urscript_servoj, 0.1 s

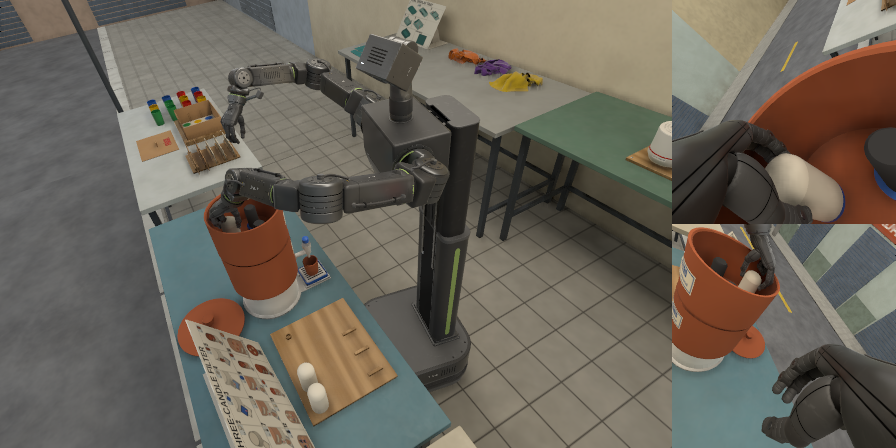R joints 122 72 -109 90 117 -69 -29, 520 -360 1185, 0 0 -100, 71 71 0, 22, tips 13 22 105, 20 57 105, 5 56 105, -8 34 56, -18 33 50. L joints 109 19 -112 85 84 -48 45, 607 -5 1098, 0 0 -100, -89 46 0, 45, tips 13 -10 104, 20 -68 105, 5 -68 105, -9 -36 47, -18 -35 43. Torso joints 782. Base. Camera 456 964 1858, -13 -74 -66, -96 27 -11
servoj([2.1319, 1.2555, -1.8969, 1.5710, 2.0408, -1.2091, -0.5055]) # right
rq_move(185) # right
set_thumb([0.013, 0.022, 0.105]) # right
set_index([0.020, 0.057, 0.105]) # right
set_middle([0.005, 0.056, 0.105]) # right
set_ring([-0.008, 0.034, 0.056]) # right
set_little([-0.018, 0.033, 0.050]) # right
servoj([1.9056, 0.3395, -1.9484, 1.4825, 1.4642, -0.8310, 0.7800]) # left
rq_move(114) # left
set_thumb([0.013, -0.010, 0.104]) # left
set_index([0.020, -0.068, 0.105]) # left
set_middle([0.005, -0.068, 0.105]) # left
set_ring([-0.009, -0.036, 0.047]) # left
set_little([-0.018, -0.035, 0.043]) # left
set_torso([0.782])
set_base([0.000, 0.000, 0.0000])

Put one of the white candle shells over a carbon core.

rq_move(184) # right
set_thumb([0.013, 0.021, 0.104]) # right
set_ring([-0.008, 0.034, 0.055]) # right
set_little([-0.018, 0.033, 0.049]) # right
servoj([1.9064, 0.3404, -1.9481, 1.4833, 1.4659, -0.8329, 0.7785]) # left
rq_move(107) # left
set_thumb([0.013, -0.009, 0.104]) # left
set_index([0.020, -0.070, 0.105]) # left
set_middle([0.005, -0.070, 0.105]) # left
set_little([-0.018, -0.034, 0.043]) # left
set_base([0.000, 0.000, 0.0001])
